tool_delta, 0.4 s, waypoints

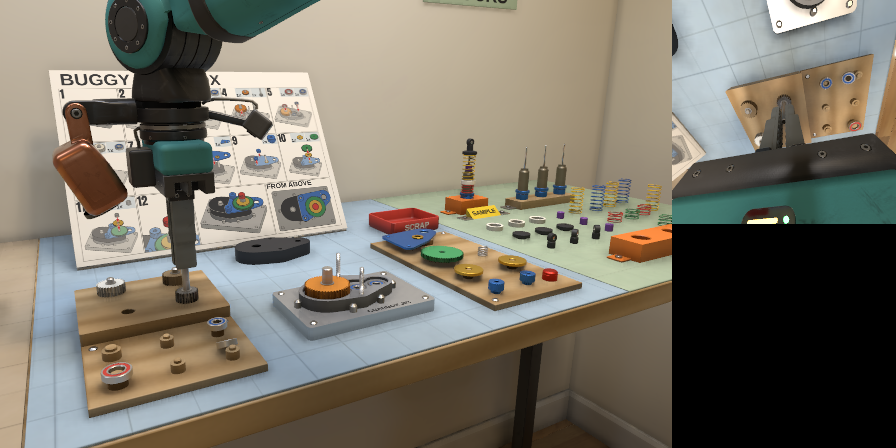R -160 172 522, 0 100 0, 47 0 -88, 6. Camera 1044, 0 26 97, 100 0 0

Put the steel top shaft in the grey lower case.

R516505474500500500494
